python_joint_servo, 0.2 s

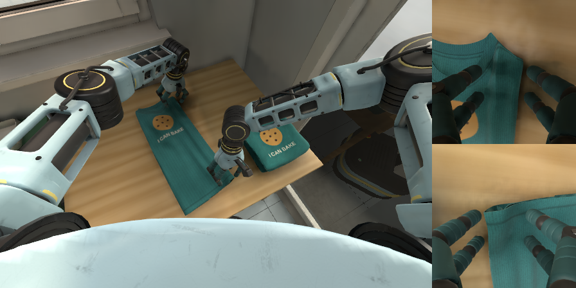R joints 96 19 -122 112 102 -56 -40, 297 -24 33, -26 7 -96, -53 82 20, 50, tips 18 -33 131, 19 33 131, -19 33 131, -19 -33 131. L joints 79 8 -101 34 -100 80 -24, 621 204 34, 2 27 -96, 59 -78 -21, 50, tips 18 33 131, 19 -33 131, -19 -33 131, -19 34 131. Torso joints 659. Base. Camera 119 2 580, 47 1 -88, 3 -100 0
right.servo_j([1.684, 0.330, -2.134, 1.958, 1.778, -0.979, -0.701])
right.gripper.move(0.050)
right.move_thumb(0.018, -0.033, 0.131)
right.move_index(0.019, 0.033, 0.131)
right.move_middle(-0.019, 0.033, 0.131)
right.move_ring(-0.019, -0.033, 0.131)
left.servo_j([1.381, 0.147, -1.764, 0.599, -1.753, 1.400, -0.424])
left.gripper.move(0.050)
left.move_thumb(0.018, 0.033, 0.131)
left.move_index(0.019, -0.033, 0.131)
left.move_middle(-0.019, -0.033, 0.131)
left.move_ring(-0.019, 0.034, 0.131)
torso.move(0.659)
base.move(0.000, 0.000, 0.000)

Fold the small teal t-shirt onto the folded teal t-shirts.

right.servo_j([1.695, 0.343, -2.130, 1.958, 1.803, -0.990, -0.724])
right.gripper.move(0.049)
left.servo_j([1.387, 0.135, -1.767, 0.594, -1.759, 1.403, -0.425])
left.gripper.move(0.049)
left.move_index(0.019, -0.034, 0.132)
left.move_middle(-0.019, -0.034, 0.131)
left.move_ring(-0.019, 0.033, 0.131)
torso.move(0.655)
